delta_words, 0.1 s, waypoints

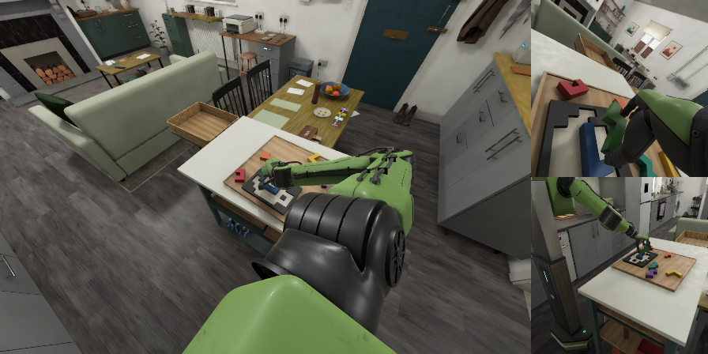R 28 620 496, 5 97 23, -27 -21 94, 44, tips 15 5 125, 15 85 125, 6 45 63, -10 42 56. Base. Head -53 52. Camera 710, 0 78 62, 100 0 0

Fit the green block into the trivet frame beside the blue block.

R left 16 down 7 near 31 tipnear 5 ccw 24 tipright 4 close 16t501515499i501487499m500500500r500500500 B500500500 E503500
